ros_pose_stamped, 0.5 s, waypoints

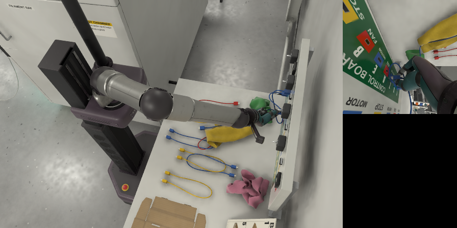R 725 136 203, 73 68 -9, -17 5 -99, 1, tips 13 35 124, 16 55 126, 6 45 63, -10 43 56, -22 42 51. Base. Camera 635 -531 1276, -27 45 -85, 94 30 -14
pose: {position: {x: 0.7255, y: 0.1359, z: 0.2030}, orientation: {x: -0.653, y: 0.342, z: -0.221, w: 0.639}}
gripper: {position: 0.0007}
thumb: {thumb_x: 0.0127, thumb_y: 0.0346, thumb_z: 0.1243}
index: {index_x: 0.0160, index_y: 0.0553, index_z: 0.1261}
middle: {middle_x: 0.0064, middle_y: 0.0453, middle_z: 0.0626}
ring: {ring_x: -0.0099, ring_y: 0.0430, ring_z: 0.0557}
little: {little_x: -0.0219, little_y: 0.0417, little_z: 0.0511}
base: {forward: 0.0000, left: 0.0000, turn_left: 0.000}

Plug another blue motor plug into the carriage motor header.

pose: {position: {x: 0.7283, y: 0.1362, z: 0.2048}, orientation: {x: -0.651, y: 0.347, z: -0.216, w: 0.640}}
gripper: {position: 0.0000}
thumb: {thumb_x: 0.0171, thumb_y: 0.0578, thumb_z: 0.1156}
index: {index_x: 0.0210, index_y: 0.0314, index_z: 0.1152}
middle: {middle_x: 0.0064, middle_y: 0.0445, middle_z: 0.0632}
ring: {ring_x: -0.0100, ring_y: 0.0432, ring_z: 0.0554}
little: {little_x: -0.0216, little_y: 0.0418, little_z: 0.0512}
base: {forward: -0.0001, left: -0.0002, turn_left: 0.000}
